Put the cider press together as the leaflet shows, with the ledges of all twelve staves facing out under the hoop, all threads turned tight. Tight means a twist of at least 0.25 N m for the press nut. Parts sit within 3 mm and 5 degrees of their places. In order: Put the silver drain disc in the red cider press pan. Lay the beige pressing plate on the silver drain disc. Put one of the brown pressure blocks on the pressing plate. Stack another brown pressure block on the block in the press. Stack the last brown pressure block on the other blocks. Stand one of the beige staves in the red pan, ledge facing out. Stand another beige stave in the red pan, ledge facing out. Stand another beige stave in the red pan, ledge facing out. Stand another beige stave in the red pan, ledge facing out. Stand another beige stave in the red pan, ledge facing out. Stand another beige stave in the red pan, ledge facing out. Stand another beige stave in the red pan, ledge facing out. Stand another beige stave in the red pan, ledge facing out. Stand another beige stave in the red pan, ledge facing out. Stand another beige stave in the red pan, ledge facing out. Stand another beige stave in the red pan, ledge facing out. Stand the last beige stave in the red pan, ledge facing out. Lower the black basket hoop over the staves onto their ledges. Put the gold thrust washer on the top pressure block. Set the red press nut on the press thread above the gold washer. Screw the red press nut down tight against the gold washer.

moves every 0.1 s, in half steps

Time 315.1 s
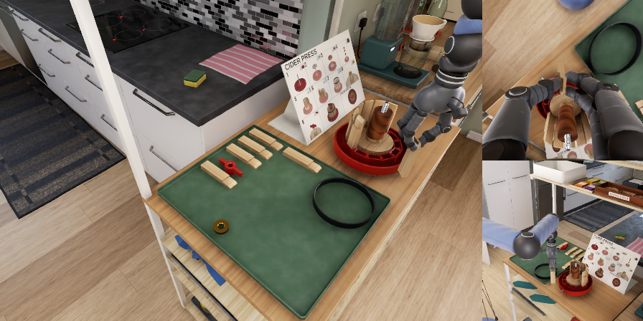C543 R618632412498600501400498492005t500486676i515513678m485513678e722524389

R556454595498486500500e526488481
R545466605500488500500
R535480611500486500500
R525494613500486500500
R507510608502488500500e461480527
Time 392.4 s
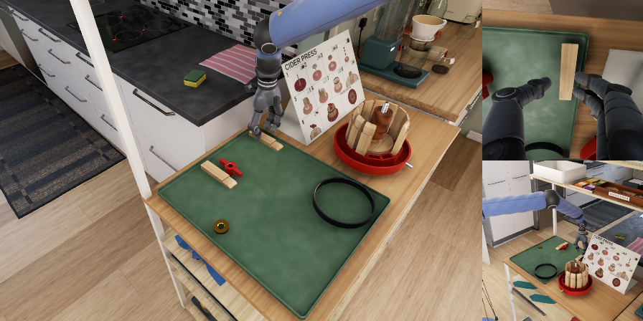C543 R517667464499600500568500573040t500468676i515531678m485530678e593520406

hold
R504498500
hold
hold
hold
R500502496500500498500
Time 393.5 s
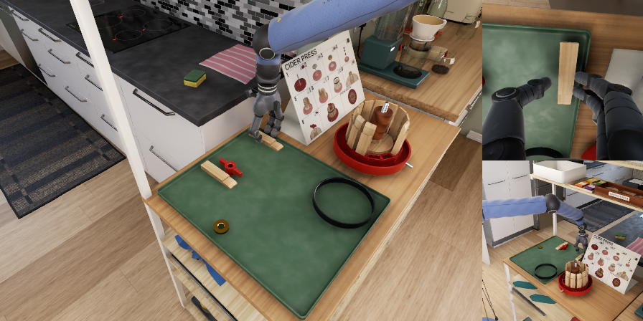C543 R518672465500600500568500573040t500468676i515531678m485530678e594527407

R500506496
R498500494
R490496488
R484498480
R481500478
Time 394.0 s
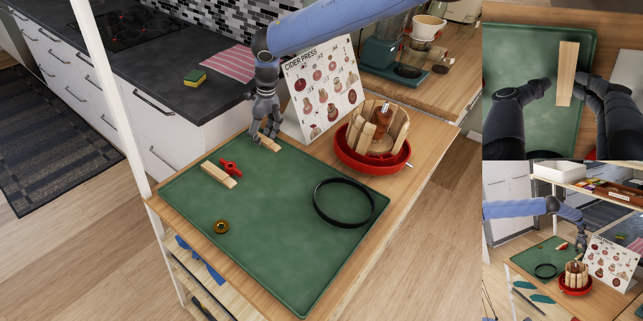C543 R516674463500600500568500573040t500468676i515531678m485530678e594529407

R482500480
R488500486
R498498492
R510496494
R516492494
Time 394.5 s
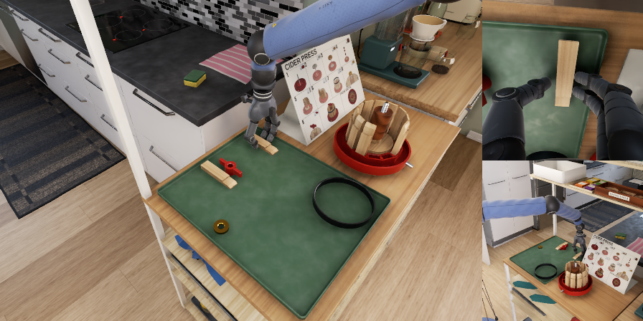C543 R515674460500600500568500573040t500468676i515531678m485530678e593529406

R518490494
R516492496
R510494496
hold
hold
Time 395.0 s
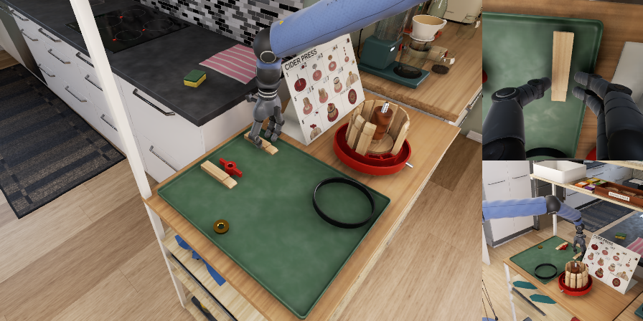C543 R518673460500600500568500573040t500468676i515531678m485530678e597527408

hold
hold
hold
R500496496
R500496494
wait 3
R496498496500502500500
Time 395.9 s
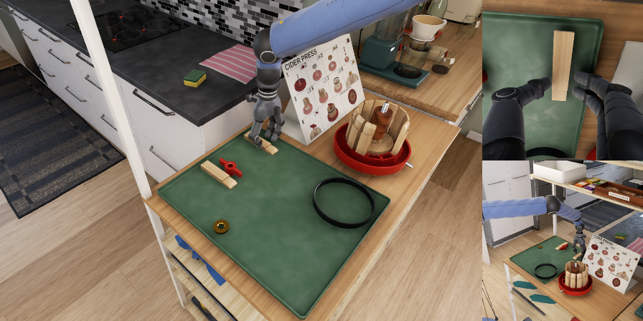C543 R518673460500600500568500573040t500468676i515531678m485530678e597527408

R492500494500504500500
R492504494500504500500
R496506496
R498508496
R500508496
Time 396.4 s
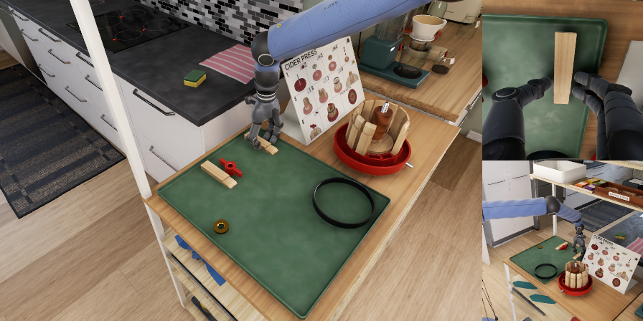C543 R517675459500600500570500571040t500468676i515531678m485530678e596529407

R500504496
hold
hold
Rt500504500i500496500m500496500
hold
Rm500496500
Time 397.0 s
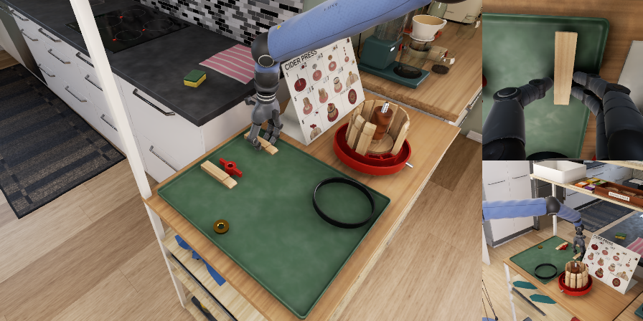C543 R517676459500600500570500572035t500470676i515528678m485528678e596530407

Rt500504500i500496500m500496500
Rm500496501
Rt500504501i500496501m500496501
Rt500499500i500501500m500500501
Rt500506498i500496499m500496498
Rt500513495i500491496m500491496
